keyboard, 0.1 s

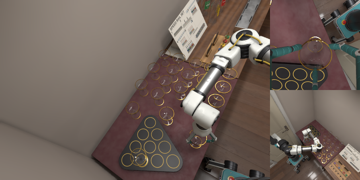R 146 927 252, 0 100 0, 1 0 -100, 79, tips 0 -45 199, 40 24 199, -40 24 199. Base. Camera 1069, -17 83 53, 98 20 0

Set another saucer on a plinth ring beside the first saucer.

> a19 r3 e1 x15
